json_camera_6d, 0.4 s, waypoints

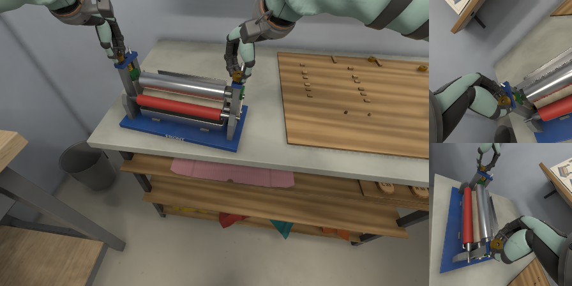R 49 -139 400, 0 65 76, -50 -66 56, 17, tips 12 24 104, 18 54 105, 3 54 104. L -219 -198 445, 2 61 79, 0 79 -61, 18, tips 13 -25 104, 18 -55 106, 3 -55 105. Base. Head 0 34. Camera 402, 0 -62 -78
{"right": {"position": [0.049, -0.139, 0.400], "rotation": [-0.869, 0.377, -0.321, -0.495, -0.665, 0.560], "gripper": 0.017, "thumb": [0.012, 0.024, 0.104], "index": [0.018, 0.054, 0.105], "middle": [0.003, 0.054, 0.104]}, "left": {"position": [-0.219, -0.198, 0.445], "rotation": [1.000, -0.008, -0.015, -0.003, 0.794, -0.608], "gripper": 0.018, "thumb": [0.013, -0.025, 0.104], "index": [0.018, -0.055, 0.106], "middle": [0.003, -0.055, 0.105]}, "base": [0.000, 0.000, 0.000], "head": [0.000, 0.601]}

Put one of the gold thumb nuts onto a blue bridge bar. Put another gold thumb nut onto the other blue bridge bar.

{"right": {"position": [0.047, -0.140, 0.402], "rotation": [-0.946, -0.265, 0.188, 0.324, -0.725, 0.607], "gripper": 0.002, "thumb": [0.014, 0.035, 0.101], "index": [0.017, 0.047, 0.102], "middle": [0.003, 0.051, 0.103]}, "left": {"position": [-0.221, -0.197, 0.445], "rotation": [0.664, 0.568, -0.487, -0.747, 0.534, -0.395], "gripper": 0.004, "thumb": [0.012, -0.026, 0.104], "index": [0.017, -0.051, 0.105], "middle": [0.004, -0.053, 0.105]}, "base": [0.000, 0.000, 0.000], "head": [0.001, 0.601]}
